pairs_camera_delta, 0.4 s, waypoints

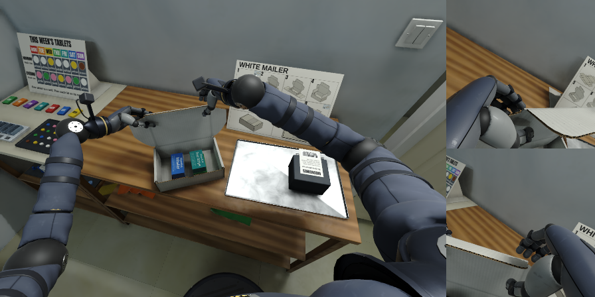R -60 -137 603, -44 42 79, -15 -91 40, 43, tips 15 19 124, 21 77 125, 4 77 125, -13 77 122, -27 79 109. L -249 -98 660, 89 16 43, 22 69 -69, 28, tips 15 -24 124, 18 -68 125, 4 -67 125, -12 -68 121, -28 -68 110. Base. Head -14 50. Camera 636, 0 -64 -77

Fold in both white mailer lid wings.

R: position x=+42 y=-26 z=+25 rotation rx=-13.3 ry=-10.7 rz=+4.0 grip=-5 thumb thumb_x=+0 thumb_y=+3 thumb_z=+0 index index_x=+0 index_y=-2 index_z=+0 middle middle_x=+0 middle_y=-2 middle_z=+0 ring ring_x=+0 ring_y=-2 ring_z=+0 little little_x=+0 little_y=-3 little_z=+0 | L: position x=-20 y=+6 z=-2 rotation rx=-1.5 ry=-4.2 rz=+3.4 grip=+6 thumb thumb_x=+0 thumb_y=+2 thumb_z=+0 index index_x=+3 index_y=-3 index_z=+0 middle middle_x=+0 middle_y=-4 middle_z=+0 ring ring_x=+0 ring_y=-5 ring_z=+1 little little_x=+1 little_y=-6 little_z=+0 | base forward=+0 left=+0 turn_left=+0.0
